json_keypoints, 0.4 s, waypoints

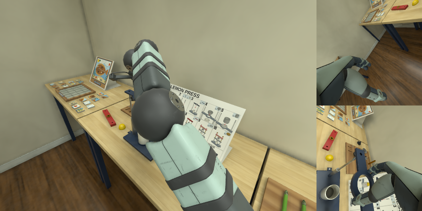R 635 -291 1146, -2 -5 -100, 83 -56 1, 64, tips 13 -1 105, 20 76 106, 5 76 106, -9 36 47. L 423 271 1107, -1 0 -100, -100 -9 1, 72, tips 12 3 105, 20 -82 105, 6 -81 105, -8 -34 55. Base. Head -34 30. Camera 130 -49 1422, 72 -48 -51, -56 -83 0
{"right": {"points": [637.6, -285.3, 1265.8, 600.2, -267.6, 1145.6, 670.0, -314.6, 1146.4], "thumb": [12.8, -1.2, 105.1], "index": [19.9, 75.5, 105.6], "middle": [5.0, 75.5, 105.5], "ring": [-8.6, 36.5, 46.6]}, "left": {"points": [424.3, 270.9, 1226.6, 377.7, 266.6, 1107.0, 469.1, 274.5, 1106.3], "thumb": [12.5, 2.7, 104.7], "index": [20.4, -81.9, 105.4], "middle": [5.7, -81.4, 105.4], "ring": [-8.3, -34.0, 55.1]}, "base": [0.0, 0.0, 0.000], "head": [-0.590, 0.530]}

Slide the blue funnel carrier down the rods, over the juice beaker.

{"right": {"points": [638.2, -286.4, 1257.8, 606.3, -272.1, 1137.9, 663.9, -311.0, 1138.0], "thumb": [12.8, 10.5, 106.1], "index": [19.2, 71.5, 106.6], "middle": [5.2, 67.6, 104.1], "ring": [-8.6, 35.1, 47.0]}, "left": {"points": [424.4, 271.3, 1226.5, 377.7, 266.9, 1106.8, 469.3, 274.8, 1106.2], "index": [20.4, -82.1, 105.4], "middle": [5.6, -80.7, 105.4], "ring": [-8.2, -34.1, 54.5]}, "base": [-0.2, -0.4, 0.001], "head": [-0.588, 0.530]}
